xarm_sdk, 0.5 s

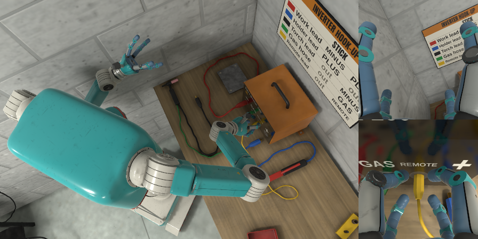R 439 -434 93, 64 -49 -59, -76 -29 -58, 42, tips 0 -26 123, 26 0 123, 0 29 123, -28 0 123. L 411 -9 480, 68 -66 30, -73 -61 31, 126, tips 0 73 123, 73 0 123, 0 -73 123, -73 0 123. Base. Camera -10 -503 1291, 25 30 -92, 45 -88 -17
right.set_servo_cartesian([438.9, -433.8, 93.2, -135.6, -34.1, -97.9])
right.set_gripper_position(281)
right.move_thumb(0.0, -25.8, 123.3)
right.move_index(26.1, 0.0, 123.1)
right.move_middle(0.0, 29.3, 123.1)
right.move_ring(-28.4, 0.0, 123.1)
left.set_servo_cartesian([410.6, -9.2, 479.9, 46.1, -64.1, 86.8])
left.set_gripper_position(850)
left.move_thumb(0.0, 72.7, 123.1)
left.move_index(72.8, 0.0, 123.1)
left.move_middle(0.0, -72.8, 123.1)
left.move_ring(-72.8, 0.0, 123.1)
base.move(0.0, 0.0, 0.0)

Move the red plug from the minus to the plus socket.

right.set_servo_cartesian([459.1, -367.0, 120.7, -139.5, -32.4, -96.7])
right.set_gripper_position(314)
right.move_thumb(0.0, -29.8, 123.3)
right.move_index(30.1, 0.0, 123.1)
right.move_middle(0.0, 30.3, 123.1)
right.move_ring(-30.4, 0.0, 123.1)
left.set_servo_cartesian([410.6, -9.2, 479.8, 46.0, -64.2, 86.9])
